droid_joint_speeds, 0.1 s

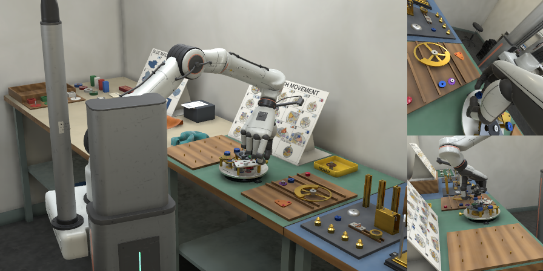R joints 73 49 65 -59 123 112, 148 -573 69, 0 0 -100, -70 71 1, 11, tips 25 43 154, 25 90 156, 9 61 105, -14 57 93, -30 55 85. Torso joints 519. Base. Camera -1591 372 872, 87 -36 -34, -38 -92 0

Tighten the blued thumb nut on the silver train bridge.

[-0.11, -0.11, 0.19, 0.11, -0.08, 0.17, 0.92, 0.000, 0.000, 0.000, 0.000, 0.000, 0.000, 0.000, 0.000, 0.000, 0.000, 0.000, 0.000, 0.000, 0.000, 0.000, 0.000, 0.000, 0.000, 0.00]
